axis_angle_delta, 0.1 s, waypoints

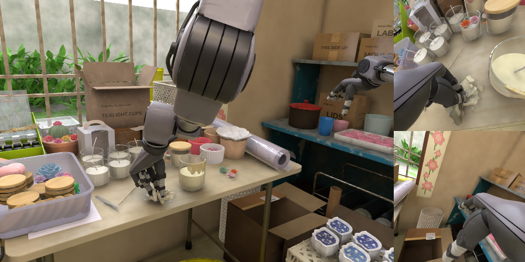R 485 -277 214, 32 19 -93, 94 -14 30, 96, tips 15 -12 123, 26 105 124, 5 106 125, -16 106 122, -40 102 103. L 222 395 15, -19 -26 -95, -72 -62 31, 0, tips 14 -39 125, 21 -50 125, 5 -49 125, -12 -43 56, -28 -40 51. Base. Camera -472 408 388, 95 -15 -27, -15 -99 4

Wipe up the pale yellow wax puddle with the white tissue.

right position: 0.0 0.0 0.0; rotation: -0.86 -0.51 -0.03 0.1
left position: 0.0 0.0 0.0; rotation: 1.00 -0.01 0.08 0.4; thumb: 0.2 -2.2 -0.9; index: -0.1 1.0 -0.5; middle: 0.0 0.7 -0.4; ring: 0.0 0.0 0.0; little: 0.0 0.0 0.1
base: 0.0 0.0 0.0
